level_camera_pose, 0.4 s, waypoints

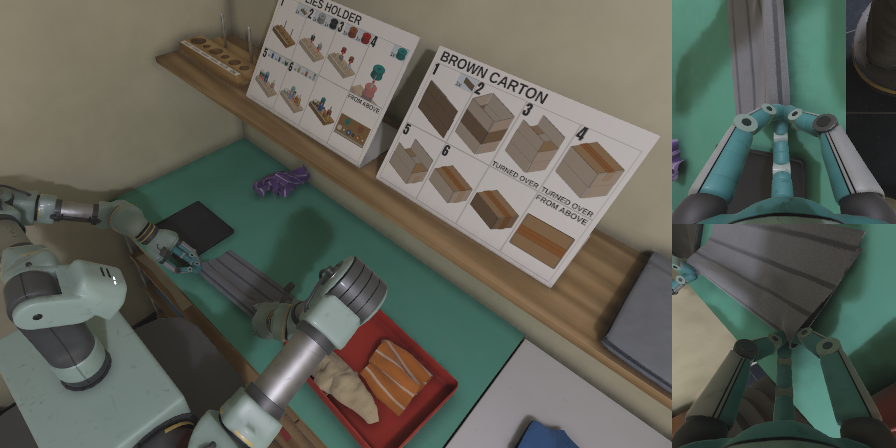R -140 1007 623, -39 76 51, 54 64 -55, 0, tips 0 -4 148, 9 8 149, -6 4 148. L -346 1005 785, 68 73 -9, -32 18 -93, 0, tips 0 6 147, 6 -2 148, -5 -8 148. Base. Camera 1043, 4 71 70, 100 -6 0
R465752406461576551554564445000t500500500i500500500m500500500 L413751446568573491468518407000t500500500i500500500m500500500 B500500500

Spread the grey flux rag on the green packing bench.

R465753405461577551554564445014t500486499i507501498m491505498 L413753446568573491468518407014t500513499i509493499m490499498 B500501500
